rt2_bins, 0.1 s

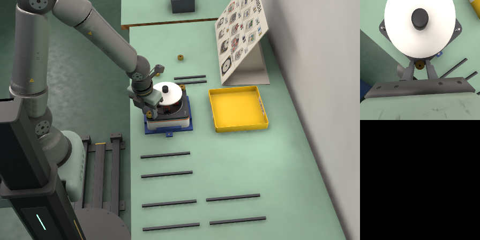R 171 -342 886, 9 -9 -99, -62 -78 1, 30. Base. Camera -815 -398 1912, 67 -3 -74, -8 -100 -3

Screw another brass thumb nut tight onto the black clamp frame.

0 128 128 128 124 132 173 185 128 128 128
